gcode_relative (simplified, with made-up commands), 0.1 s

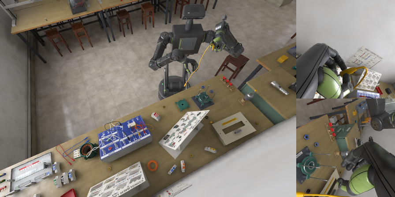R 474 -25 1155, 48 35 -81, -59 81 1, 25, tips 15 27 124, 21 67 126, 4 67 126, -12 68 121, -28 70 110. L 506 48 1399, 54 -81 -24, -83 -56 0, 0, tips 18 -36 106, 19 -56 107, 6 -45 63, -10 -43 56, -22 -41 51. Base. Camera 1240 -358 2018, -51 -3 -86, 1 100 -4

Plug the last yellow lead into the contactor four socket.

T1 G91 G1 X0.0 Y0.0 Z0.0 A0.0 B0.0 C0.0 S25.3
